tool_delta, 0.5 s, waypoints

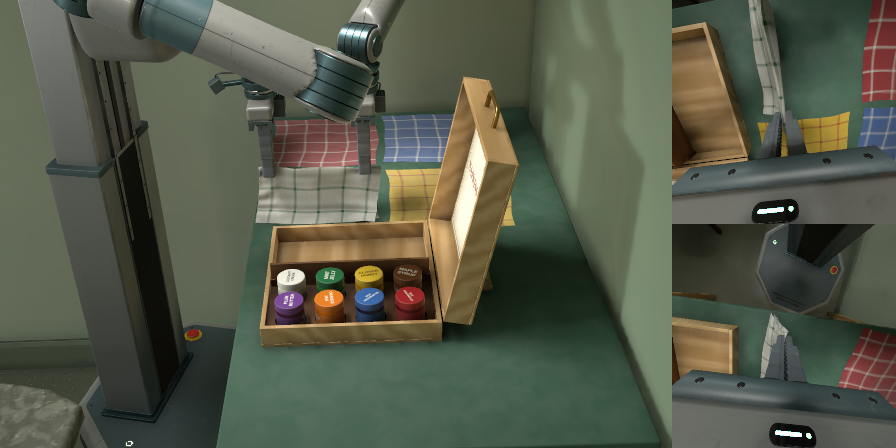R -181 848 1595, 0 100 0, 1 0 100, 2. L 13 848 1592, 0 100 0, 1 0 100, 9. Base. Camera 1751, -3 52 85, 100 5 0

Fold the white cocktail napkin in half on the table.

R500490464499500500499 L500490464498500500499 B500500500
